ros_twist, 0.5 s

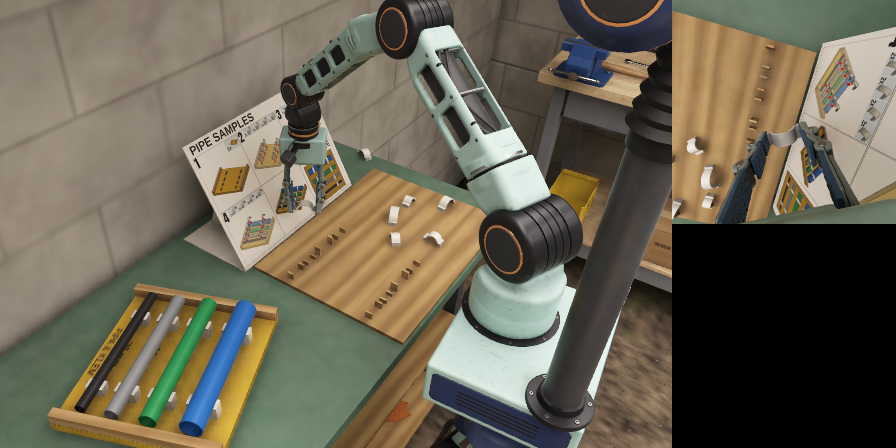R 555 -232 105, 0 -1 -100, 91 43 -1, 50. Base. Camera -70 749 943, 38 -69 -61, -87 -50 2

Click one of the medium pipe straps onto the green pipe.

twist: {linear: {x: 0.026, y: 0.232, z: -0.001}, angular: {x: 0.01, y: 0.00, z: -0.08}}
gripper: {position: 0.041}
cmd_vel: {linear: {x: 0.000, y: 0.000}, angular: {z: 0.000}}
